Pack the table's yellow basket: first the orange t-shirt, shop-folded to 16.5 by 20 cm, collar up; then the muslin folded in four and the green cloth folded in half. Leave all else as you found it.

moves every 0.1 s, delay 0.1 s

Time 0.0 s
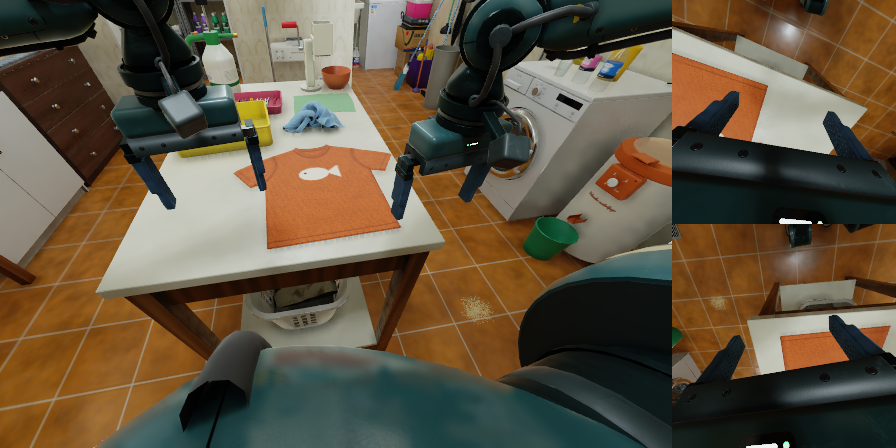C547 R543564321500600500405500469110e607488290 L465556318500600501405500468110e404508273 E481547

hold
B504498498
B512495494
B518492491
B516493493
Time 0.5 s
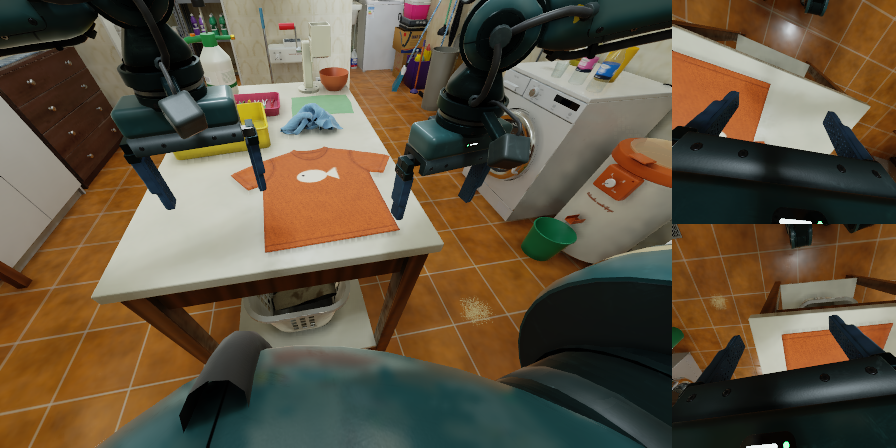C547 R543563321500600500405500469110e607488289 L465556318500600501405500468110e404508272 E481547

hold
hold
B500500499
B502499498
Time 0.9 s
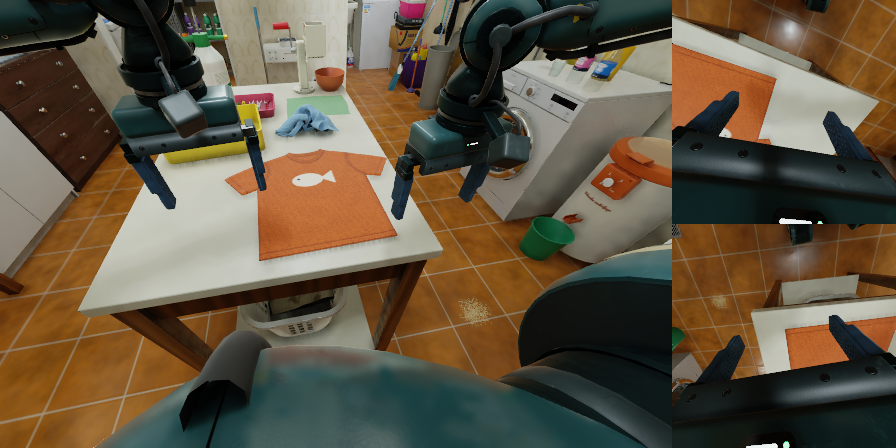C547 R543564321500600500405500469110e607488290 L465556318499600501405500468110e404508273 E481547

B504498498
B504498498
B505498498
B506497497
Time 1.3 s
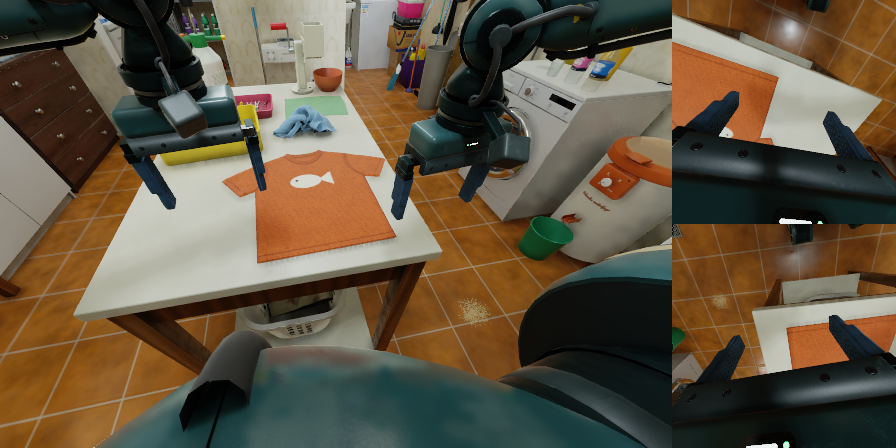C547 R543563321500600500405500469110e607488290 L465556318500600501405500468110e404508273 E481547

B507497497
B507497497
B508496497
B508496496
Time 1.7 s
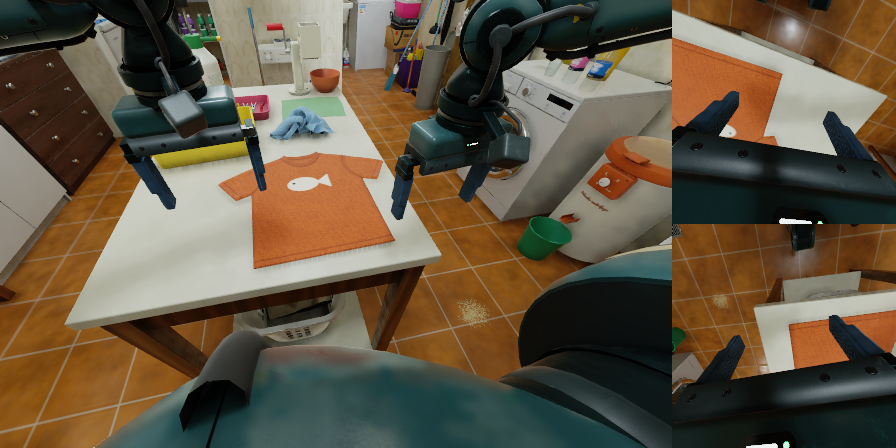C547 R543564321500600500405500469110e607488289 L465556318500600501405500468110e404508273 E481547

B509496495
B509496495
B510496495
B510495496
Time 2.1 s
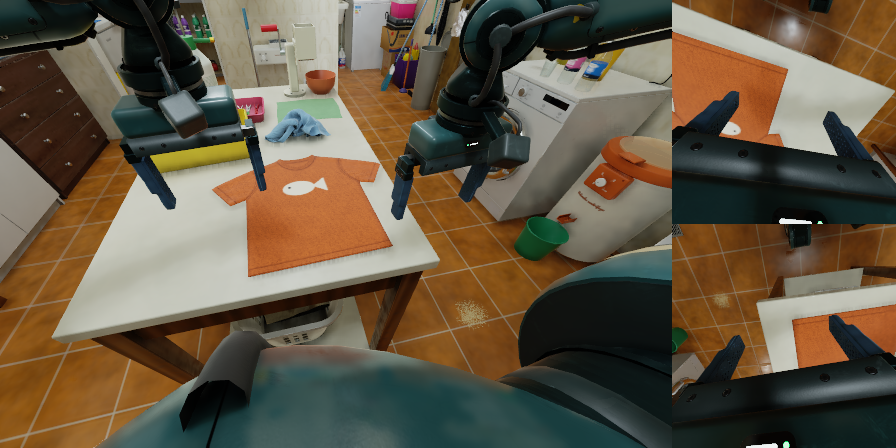C547 R543563321500600500405500469110e607488289 L465556318500600501405500468110e404508272 E481547

B510495495
B510495495
B510496495
B510496495
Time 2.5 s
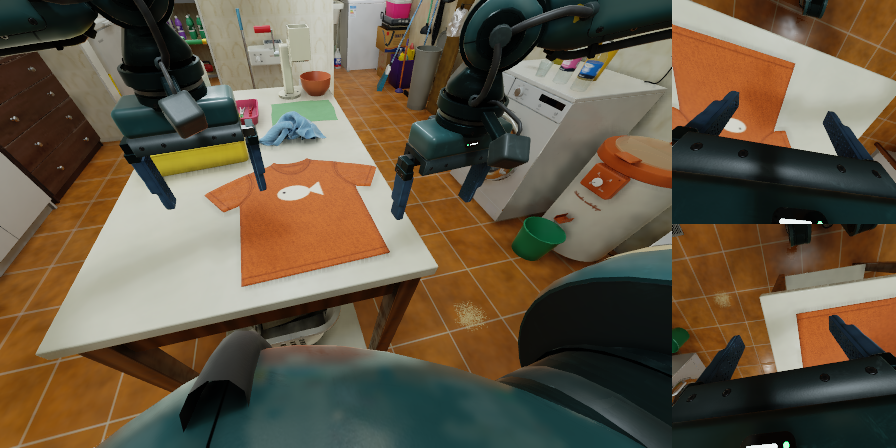C547 R543564321500600500405500469110e607488289 L465556318499600501405500468110e404508272 E481547

B510496495
B510495495
B510495496
B509496496
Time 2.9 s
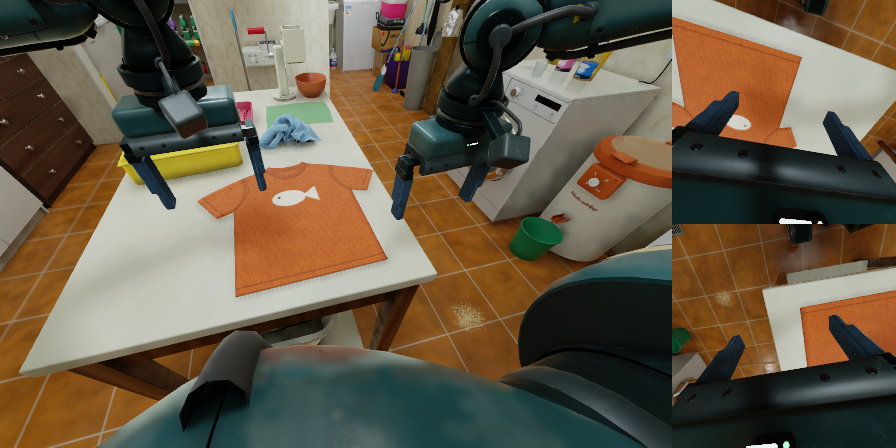C547 R543563321500600500405500469110e607488289 L465556318500600501405500468110e404508272 E481547

B509496496
B508496496
B508496496
B507497496
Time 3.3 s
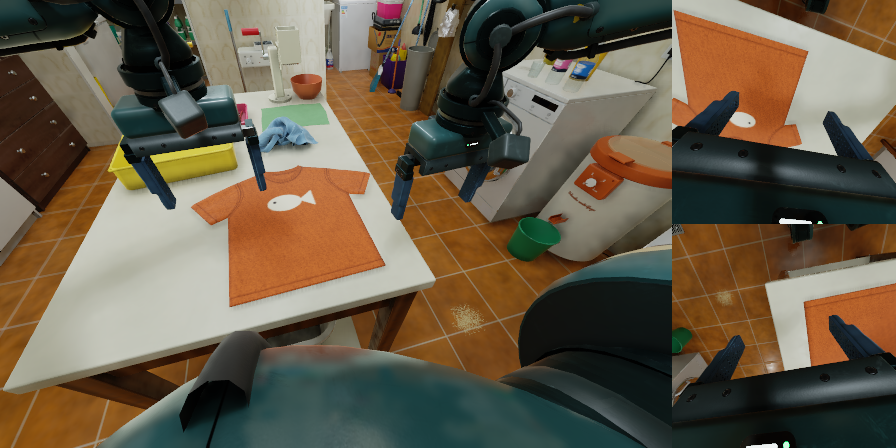C547 R543564321500600500405500469110e607488289 L465556318500600501405500468110e404508272 E481547

B507497497
B506498498
B505498498
B504498498
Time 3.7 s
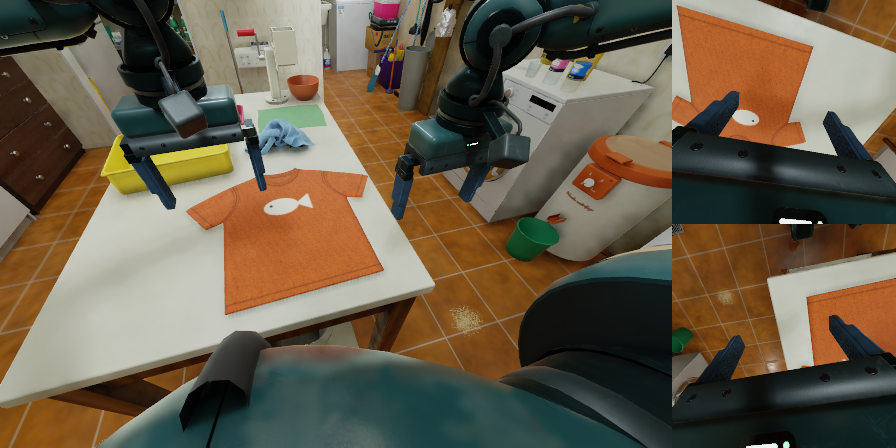C547 R543564321500600500405500469110e607488289 L465556318500600501405500468110e404508273 E481547

B503498498
B502499499
hold
hold
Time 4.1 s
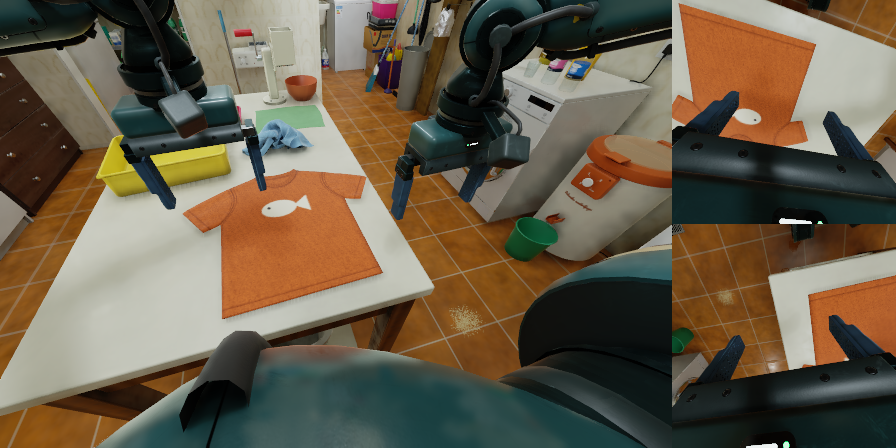C547 R543564321500600500405500469110e607488290 L465556318499600501405500468110e404508273 E481547

hold
hold
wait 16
R500496500e500496500 L500496500e500496500
R500488500e500488500 L500488500e500488500
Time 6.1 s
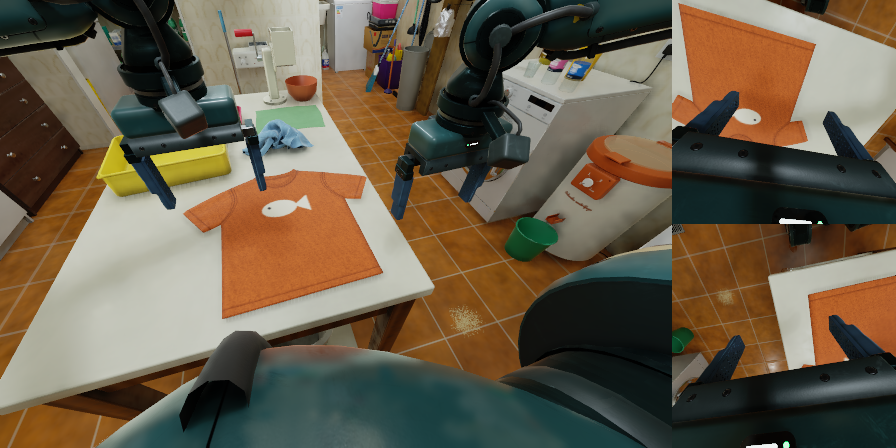C547 R543564321500600500405500469110e607488290 L465556318500600501405500468110e404508273 E481547

R500479500e500480499 L500479500e500480500
R500474500e500477499 L500474500e501476500
R500474500e500477499 L500474500e501476500
R500477500e500478500 L500477500e500478500
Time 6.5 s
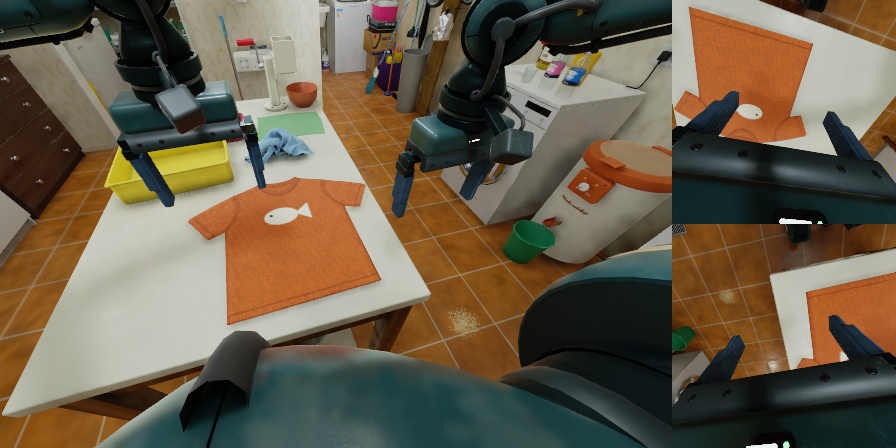C547 R543562321500600500405500469110e608489289 L465555318500600501405500468110e404509273 E481547

R500483500e500479502 L500483500e499480500
R500492500e499487502 L500492500e499488500
Re500495501 L500498500
hold
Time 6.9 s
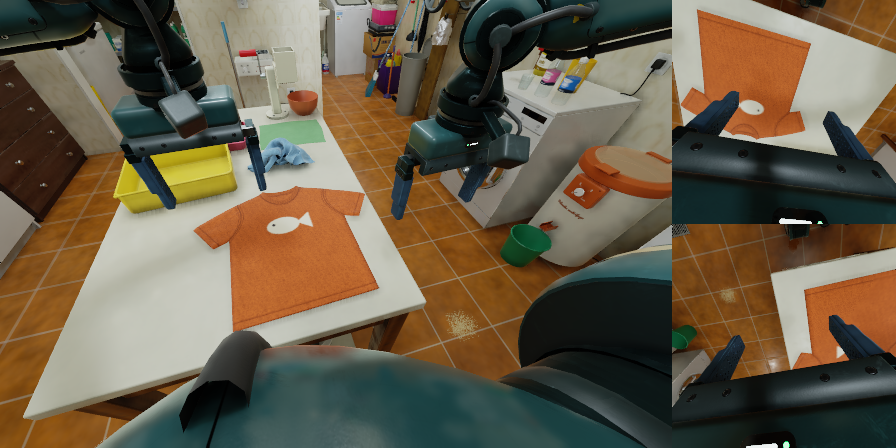C547 R543564321500600500405500469110e607488290 L465556318500600501405500468110e404508273 E481547

hold
hold
E507503
E527512
E554524
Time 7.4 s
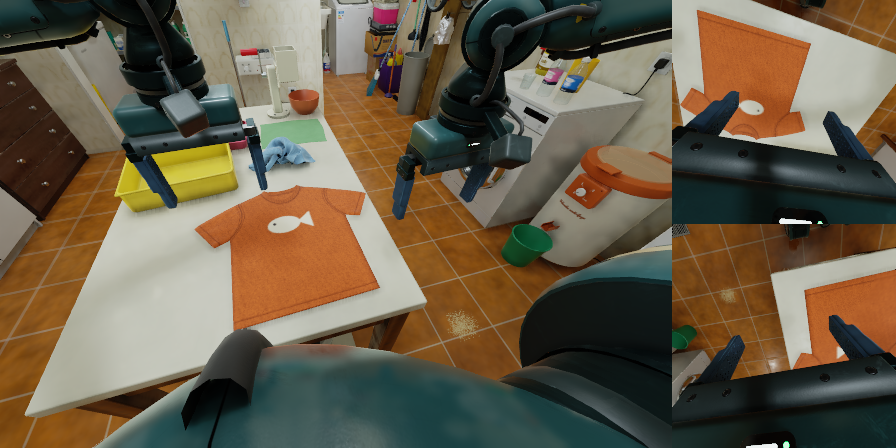C547 R544563321500600500405500470110e608488289 L466556319500600501405500469110e405508274 E482547

E571531
E568530
hold
hold
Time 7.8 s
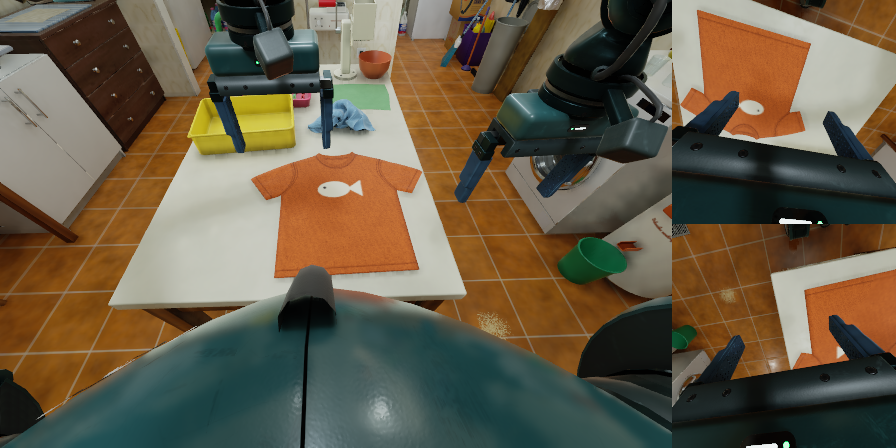C554 R566561309500600500400500496110e620486262 L491554328500600501400500495110e420506301 E497554

hold
hold
hold
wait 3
B499502500
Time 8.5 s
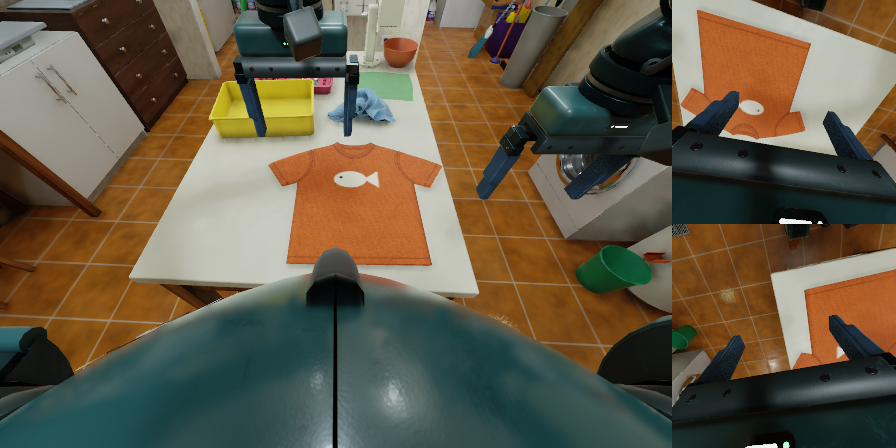C555 R570561307500600500400500501110e621486256 L495553329500600501400500499110e423505305 E500555

B499505500
B498509499
B497512499
B496515499
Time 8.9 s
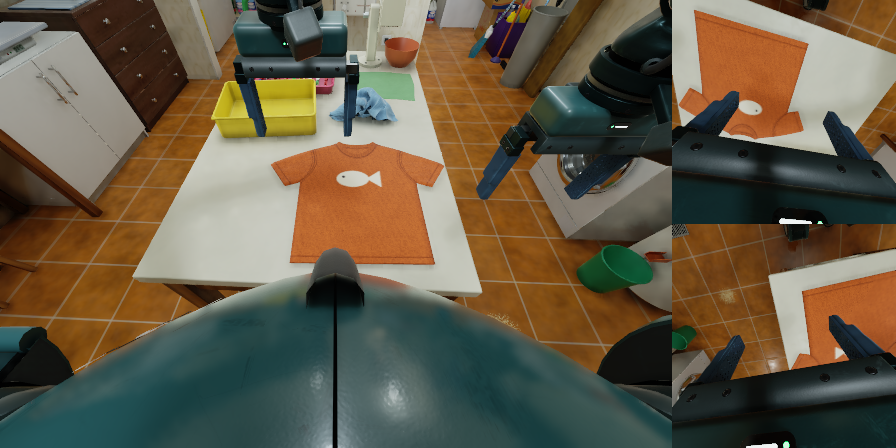C555 R570561307500600500400500501110e622486257 L495553329500600501400500499110e424505305 E500555

B495518498
B494522498
B493525498
B493527498
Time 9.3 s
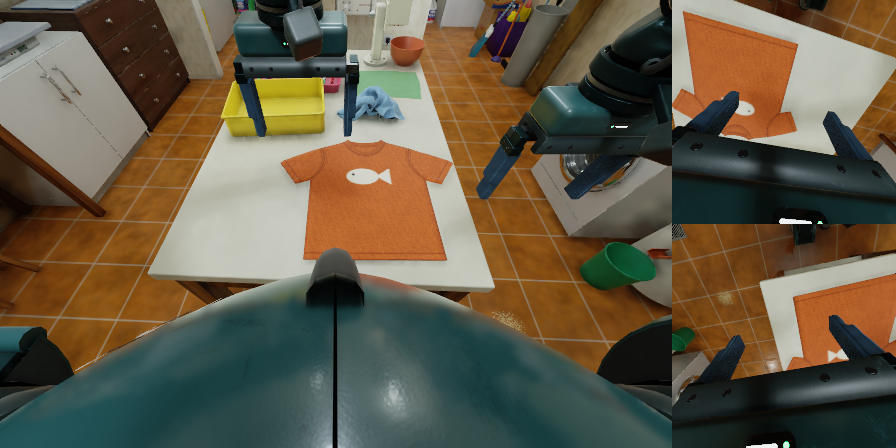C555 R570561307500600500400500501110e621486256 L495553329500600501400500499110e423505305 E500555

B492529497
B492531497
B491534497
B490535497
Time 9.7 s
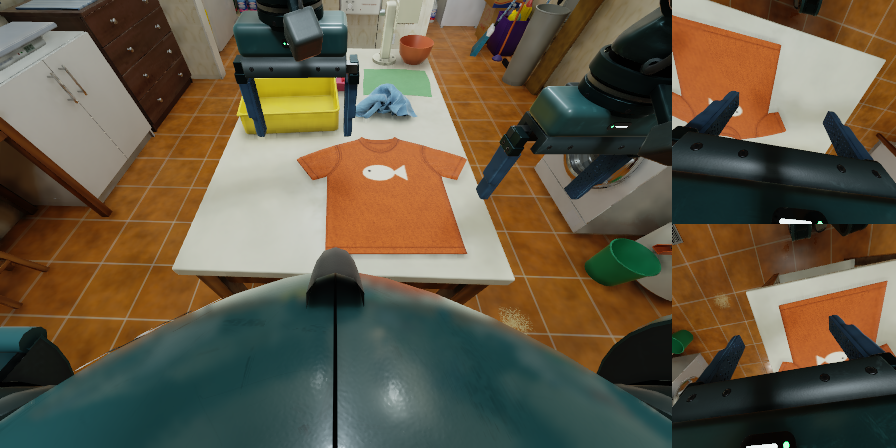C555 R570561307500600500400500501110e623486257 L495553329500600501400500499110e425505306 E500555

B490537497
B490538497
B490540497
B489540497
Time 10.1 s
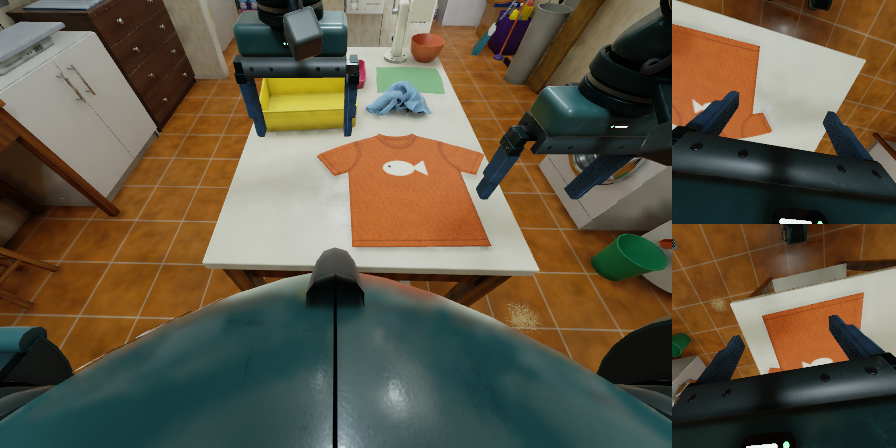C555 R570561307500600500400500501110e623486257 L495553329500600501400500499110e425505306 E500555

B489541497
B489541496
B489541496
B489540497
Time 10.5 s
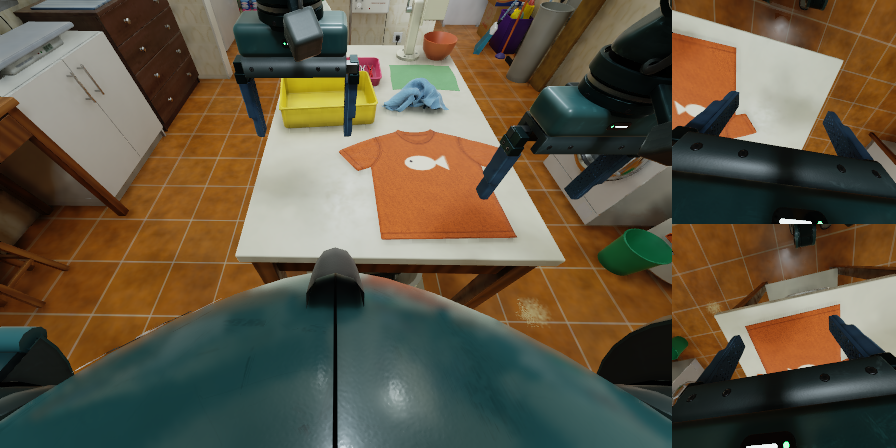C555 R570561307500600500400500501110e623486257 L495553329500600501400500499110e425505306 E500555

B489540497
B490539497
B490538497
B490537497
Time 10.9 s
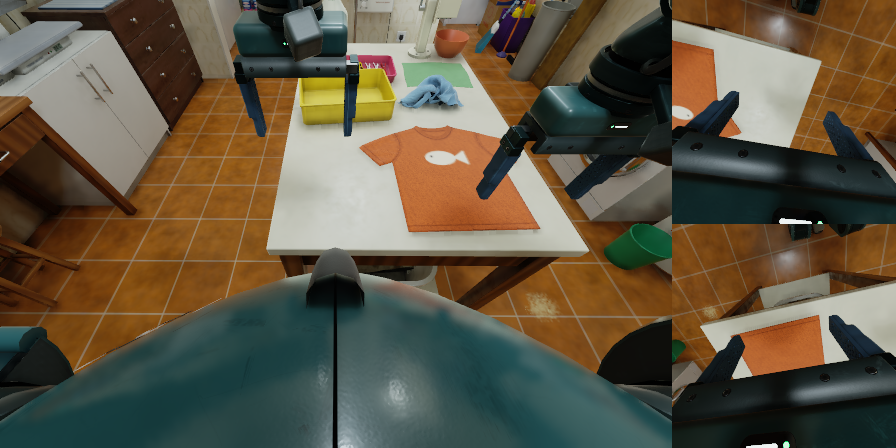C555 R570561307500600500400500501110e623486257 L495553329500600501400500499110e425505306 E500555

B490535497
B491533497
B492531497
B493529497
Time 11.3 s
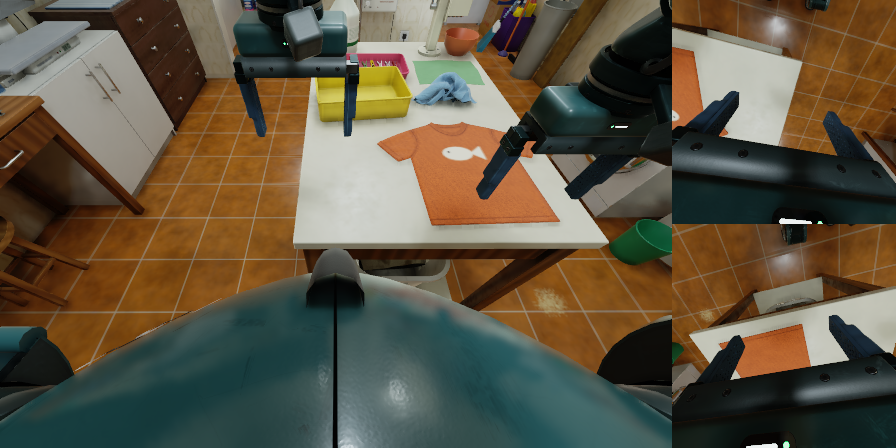C555 R570561307500600500400500501110e623486257 L495553329500600501400500499110e425505306 E500555

B493526498
B494523498
B494520498
B495517499
